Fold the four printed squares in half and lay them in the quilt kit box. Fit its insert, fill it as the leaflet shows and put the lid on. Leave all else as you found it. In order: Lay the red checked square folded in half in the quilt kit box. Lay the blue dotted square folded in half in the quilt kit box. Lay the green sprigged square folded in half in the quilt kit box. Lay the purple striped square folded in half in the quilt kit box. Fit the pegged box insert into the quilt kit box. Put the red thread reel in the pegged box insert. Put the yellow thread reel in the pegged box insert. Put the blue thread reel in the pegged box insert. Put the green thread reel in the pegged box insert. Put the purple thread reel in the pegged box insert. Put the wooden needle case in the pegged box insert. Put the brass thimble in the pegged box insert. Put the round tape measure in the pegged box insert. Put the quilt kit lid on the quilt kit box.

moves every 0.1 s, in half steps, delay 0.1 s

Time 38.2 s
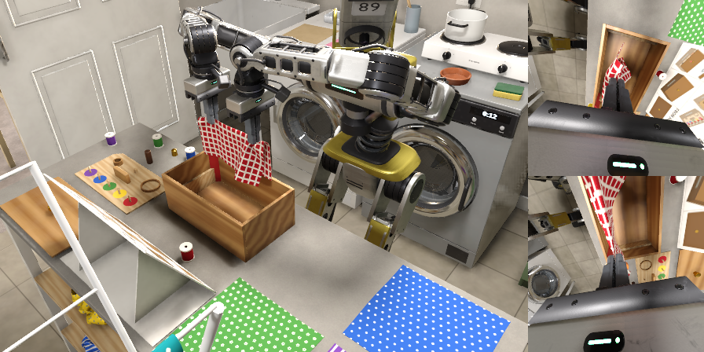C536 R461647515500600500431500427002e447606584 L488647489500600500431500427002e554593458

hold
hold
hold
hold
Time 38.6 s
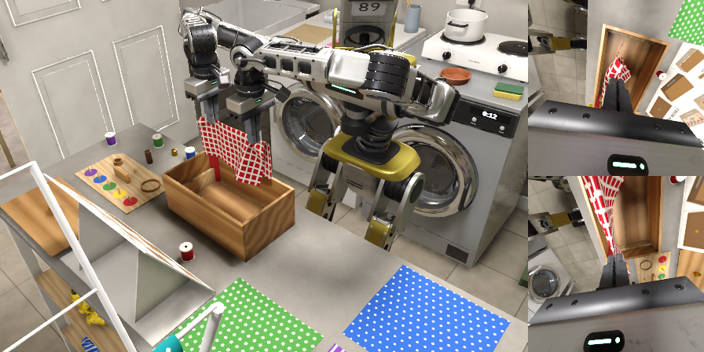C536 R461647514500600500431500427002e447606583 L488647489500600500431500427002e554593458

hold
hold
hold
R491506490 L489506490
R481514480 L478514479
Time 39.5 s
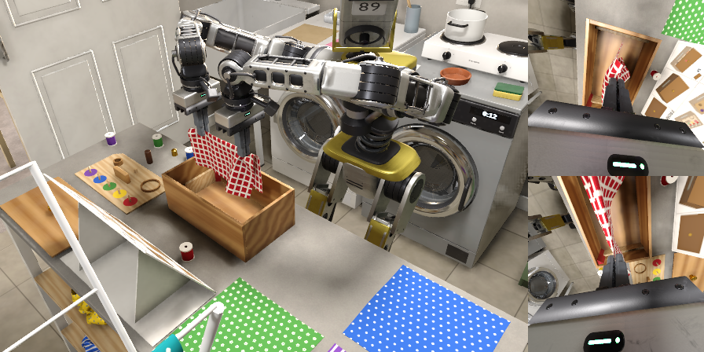C536 R454652507500600500431500428002e446607579 L481652481500600500431500427002e550598458

R467536467 L469536467
R478542479 L478542477
R486546487 L486546485e490518501
R489550488 L489550490
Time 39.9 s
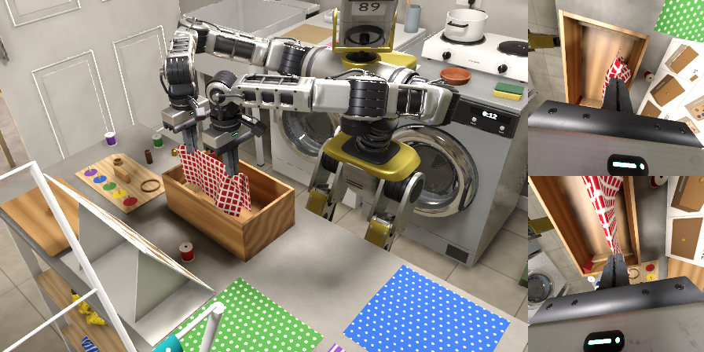C536 R448660500500600500431500428002e445610573 L475660474500600500431500427002e545605458

R491550490 L491550490
R491550490e496516493 L491550490
R492550492e497514488 L492550492
R494548493e496518493 L492548494
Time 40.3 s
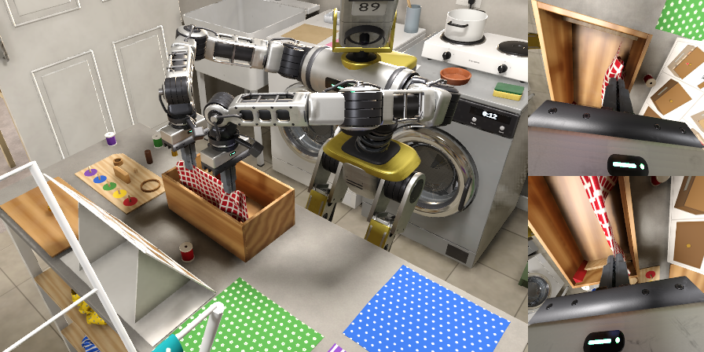C536 R445672498500600500431500428002e444614571 L473672472500600500431500427002e543610457

R500540500e497514497 L498538499
R506530507 L505530505
R511524512 L511524512
R514522515 L514524515
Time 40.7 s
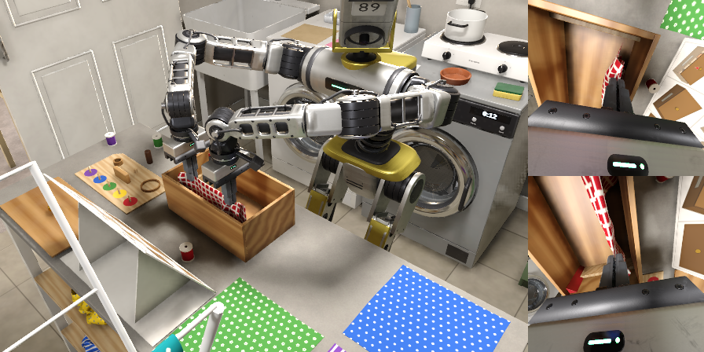C536 R446680498500600500431500428002e443617570 L473680472500600500431500427002e542614457

R514522515 L516522515
R514522515 L516522515
R514522515 L515522517
R514522515 L515522517
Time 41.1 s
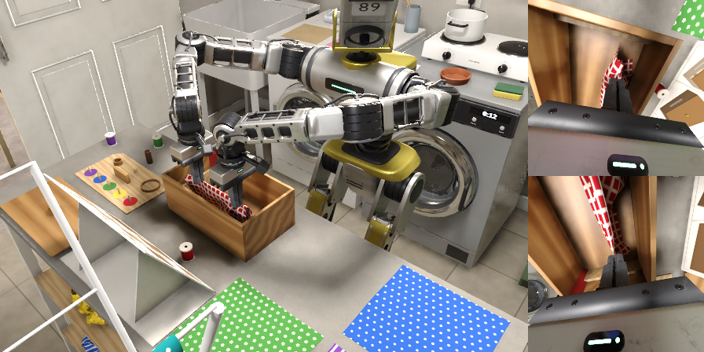C536 R449685502500600500431500428002e443620573 L476685476500600500431500427002e543615455

R517522516 L516522515
R517522516 L516522515e501498498
R514522515 L517522516
R515522517 L515520517
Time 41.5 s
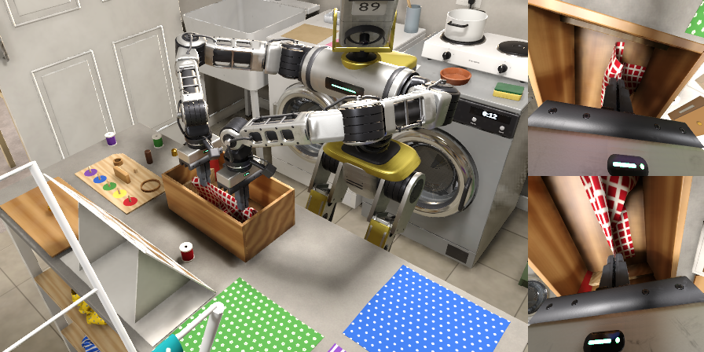C536 R452690505500600500431500428002e442621575 L480690479500600500431500427002e544616454

R515522517 L514520515
R516518515 L514520515
R514518513 L514520515500502500500
R514518515 L514518515
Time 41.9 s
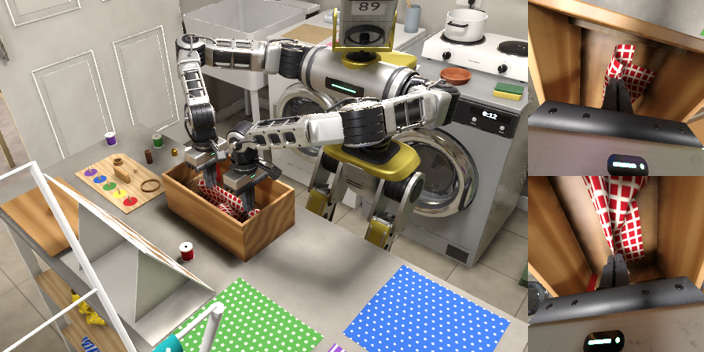C536 R456694509500600500431500428002e442623578 L483695483500600500431500427002e544616453

R514518515 L514516513
R514518513 L514516513
R514516513 L514516513
R511514512 L511516512
